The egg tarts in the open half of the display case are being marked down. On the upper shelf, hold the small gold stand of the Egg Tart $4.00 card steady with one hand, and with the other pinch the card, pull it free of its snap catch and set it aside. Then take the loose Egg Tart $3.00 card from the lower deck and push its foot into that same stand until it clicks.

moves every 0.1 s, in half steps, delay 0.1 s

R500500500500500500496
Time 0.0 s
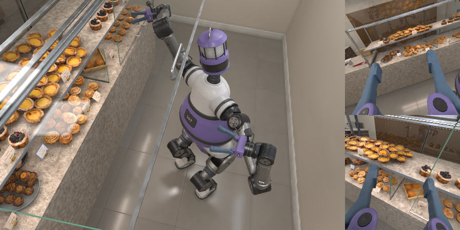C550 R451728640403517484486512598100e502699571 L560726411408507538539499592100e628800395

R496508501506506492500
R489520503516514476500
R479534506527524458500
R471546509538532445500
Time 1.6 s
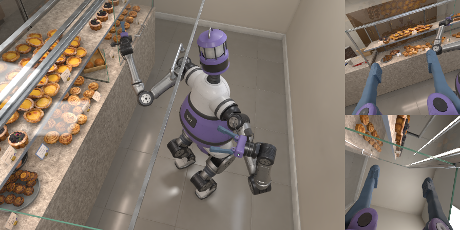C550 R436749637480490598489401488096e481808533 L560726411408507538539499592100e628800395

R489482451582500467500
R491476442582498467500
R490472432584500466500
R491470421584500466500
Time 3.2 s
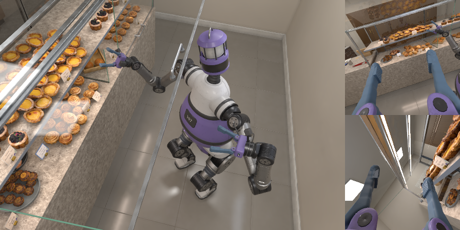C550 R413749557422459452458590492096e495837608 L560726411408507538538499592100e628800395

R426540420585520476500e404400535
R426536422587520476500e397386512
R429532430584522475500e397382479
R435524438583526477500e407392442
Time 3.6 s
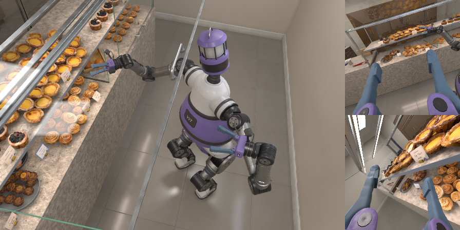C550 R397759539411507455479581555096e474814610 L560726411408507538538499592100e628800395

R443514450582532480500
R453502462579538485500
R463486480577544491500
R470472497575548498500
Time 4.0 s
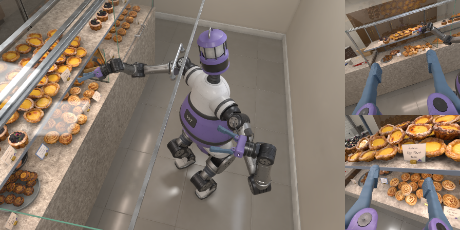C550 R386761532406535496509535593096e460794590 L560726411408507538538499592100e628800395

R477466507564544504500
R486468510546536507500
R492478509527522506500
R497490503511508503500
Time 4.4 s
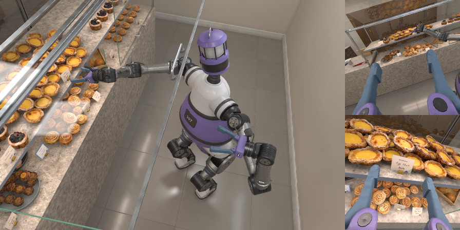C550 R382756533410527533535501594096e457784579 L560726411408507538538499592100e628800395

hold
hold
R473502508
R444506517
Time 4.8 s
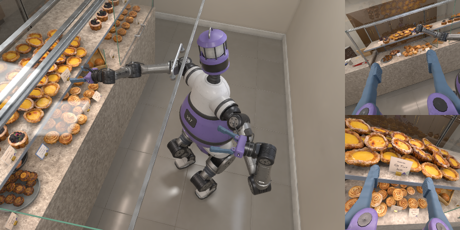C550 R380756534410526534535500594096e457783578 L560726411408507538539499592100e628800395

R433510520
R436510517500498500500
R450508515
R464506511
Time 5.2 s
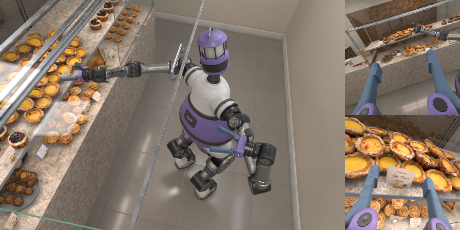C550 R367758538410527534535500594096e457781578 L560726411408507538538499592100e628800395

R471506509
R478506509500498500460
R487504506500498500460
R495500504501500502460
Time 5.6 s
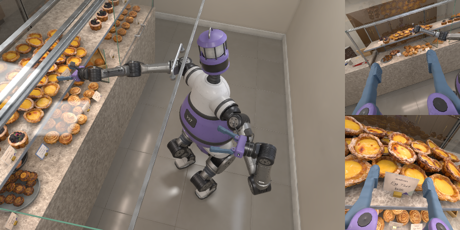C550 R362759540409527533534500594095e457781578 L560726411408507538539499592100e628800395

hold
R500500500500500500460
R500502500500500500490
R500502500500500500490
R500502500500500500490
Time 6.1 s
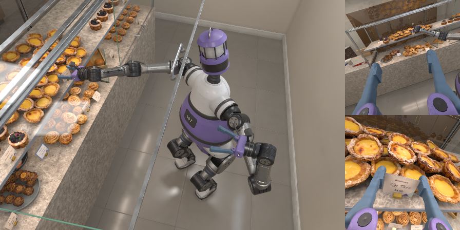C550 R362759540409526533534500594071e457781578 L560726411408507538539499592100e628800395

hold
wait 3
R501484498 L485518513504502501460
R508468498 L467538529506504500460
R531466491 L448556541509506502460
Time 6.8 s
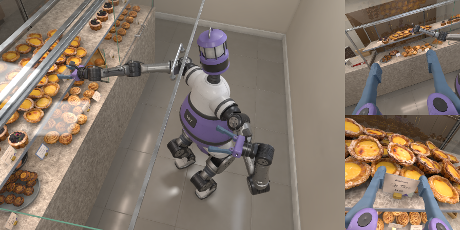C550 R362756540409526533534500594071e456779577 L556730414409506540540497592096e626804396

R554476486 L432568552511508503460
R574488482 L421570555509508503477
R585500478497500497500 L416566555505508503500
R586518472484496490500 L412560556504508505500
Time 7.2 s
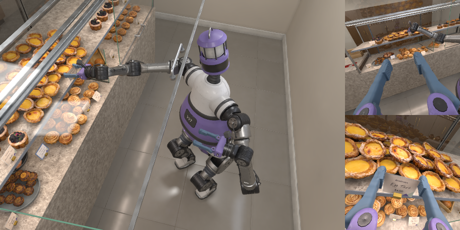C550 R378753536409527532533501594071e457781579 L539745426411501546545492589050e620818402

R580538467468492483500 L410556556502508506500
R570562462452486473500 L406554556499508504500e455530518
R564576458441482465500 L404550556499508504500e446526514
R563582454437480463500 L405546558501506502500e439522514
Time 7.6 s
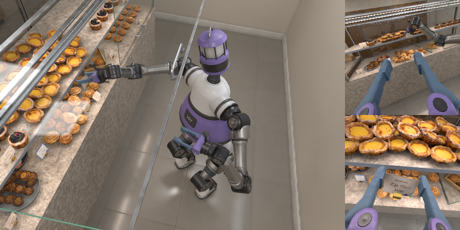C550 R394764528414550510526527593071e458791579 L519756439414497552552493585050e610825407

R563584454435480463500 L405546558500506500500
R564584456435480463500e534594496 L405544560499506498500
R565582453435478463500e545600497 L406546562501506496500
R565580453435478463500e557602495 L406548564502506493500
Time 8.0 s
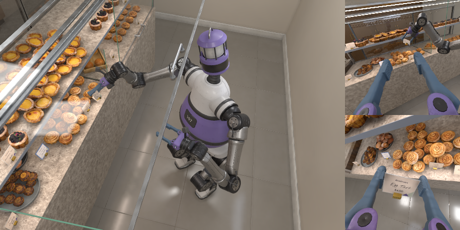C550 R408782517432566467524562574071e466811578 L498766452417497556556492582050e595829411

R566578455437480463500e569604494 L408550563502504491500
R566578455437480465500e581604490 L409552565500504487500
R563576454437480465500e595602488 L411554566502504485500
R564574456437478465500e608594484 L413556566503504482500
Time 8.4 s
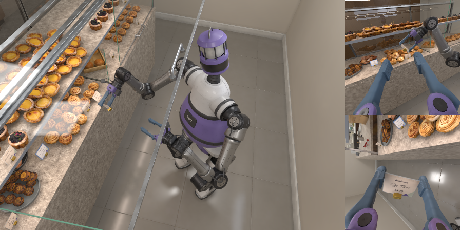C550 R422800507458555428536583543071e483834576 L478777467420503559559486580050e579831419

R561566461440480468500e609578482 L416556567504504480500
R537540476463488480500 L416560567506502477500
R510514493 L417564565507500475500
L417566565510500470500
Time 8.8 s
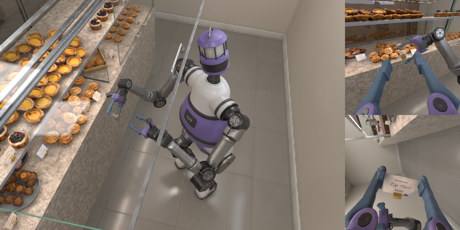C550 R430809502473537411546586521071e499844574 L460790483423512562558473577050e565830430

L422566561511498467500
R500500500500500500500 L437556548510496472500
L455542532508496477500
L476524516504498486500
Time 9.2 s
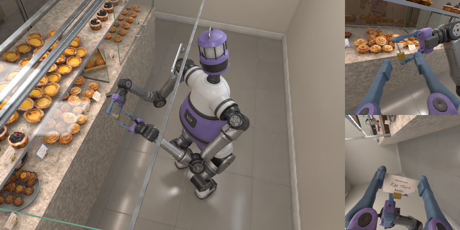C550 R430809502473537411546586522071e498844574 L447801494426523563550456575050e555828439

hold
hold
hold
hold
hold
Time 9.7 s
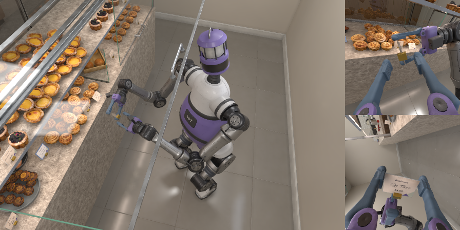C550 R430809502473537411546586522071e498844574 L446802494426524563548455575050e554828440

hold
L499500498
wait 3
L487506512
L473512523
L472510525
